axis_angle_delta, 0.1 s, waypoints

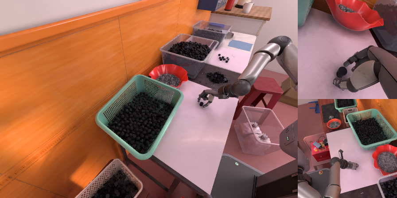R 450 -78 18, 19 32 -93, 85 -53 0, 19, tips 13 17 104, 13 62 106, 5 37 62, -8 34 56. Camera 410 498 556, 40 -58 -71, -82 -57 0

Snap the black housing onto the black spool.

position: 0.0 0.0 0.0; rotation: -0.71 -0.35 0.61 0.7; gripper: 1.1; thumb: 0.0 0.7 0.0; index: 0.0 -1.0 0.0; middle: 0.0 0.0 0.1; ring: 0.0 0.0 -0.2
